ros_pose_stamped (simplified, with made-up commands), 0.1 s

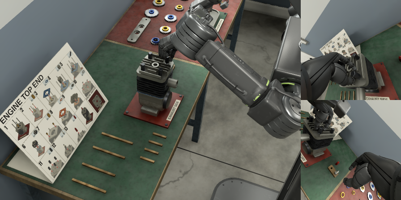R 454 -289 1072, 0 0 -100, 97 26 0, 15, tips 13 20 104, 13 58 105, 5 37 62, -8 34 55, -18 33 50. L 500 -82 1045, 2 3 -100, -90 -44 -3, 5, tips 4 -26 105, 23 -49 106, 6 -38 58, -8 -34 53, -18 -35 47. Base. Camera 150 930 1954, 26 -63 -73, -92 -38 1
right_pose: {position: {x: 0.4545, y: -0.2888, z: 1.0721}, orientation: {x: -0.609, y: -0.793, z: -0.001, w: 0.001}}
right_gripper: {position: 0.0145}
right_thumb: {thumb_x: 0.0125, thumb_y: 0.0203, thumb_z: 0.1040}
right_index: {index_x: 0.0127, index_y: 0.0583, index_z: 0.1050}
right_middle: {middle_x: 0.0055, middle_y: 0.0365, middle_z: 0.0625}
right_ring: {ring_x: -0.0080, ring_y: 0.0337, ring_z: 0.0551}
right_little: {little_x: -0.0180, little_y: 0.0330, little_z: 0.0500}
left_pose: {position: {x: 0.5003, y: -0.0823, z: 1.0449}, orientation: {x: -0.848, y: 0.530, z: -0.003, w: 0.018}}
left_gripper: {position: 0.0053}
left_thumb: {thumb_x: 0.0036, thumb_y: -0.0256, thumb_z: 0.1047}
left_index: {index_x: 0.0225, index_y: -0.0492, index_z: 0.1057}
left_middle: {middle_x: 0.0057, middle_y: -0.0377, middle_z: 0.0582}
left_ring: {ring_x: -0.0080, ring_y: -0.0341, ring_z: 0.0525}
left_little: {little_x: -0.0183, little_y: -0.0346, little_z: 0.0472}
base: {forward: 0.0000, left: 0.0000, turn_left: 0.000}

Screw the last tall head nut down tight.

right_pose: {position: {x: 0.4543, y: -0.2888, z: 1.0722}, orientation: {x: -0.609, y: -0.793, z: -0.001, w: 0.001}}
right_gripper: {position: 0.0143}
right_thumb: {thumb_x: 0.0119, thumb_y: 0.0204, thumb_z: 0.1040}
right_index: {index_x: 0.0121, index_y: 0.0582, index_z: 0.1051}
right_middle: {middle_x: 0.0054, middle_y: 0.0367, middle_z: 0.0622}
right_little: {little_x: -0.0179, little_y: 0.0329, little_z: 0.0501}
left_pose: {position: {x: 0.5003, y: -0.0826, z: 1.0450}, orientation: {x: -0.848, y: 0.530, z: -0.004, w: 0.018}}
left_gripper: {position: 0.0113}
left_thumb: {thumb_x: 0.0146, thumb_y: -0.0215, thumb_z: 0.1047}
left_index: {index_x: 0.0125, index_y: -0.0532, index_z: 0.1057}
left_middle: {middle_x: 0.0057, middle_y: -0.0377, middle_z: 0.0574}
left_ring: {ring_x: -0.0080, ring_y: -0.0341, ring_z: 0.0526}
left_little: {little_x: -0.0182, little_y: -0.0346, little_z: 0.0472}
base: {forward: 0.0000, left: -0.0001, turn_left: 0.000}
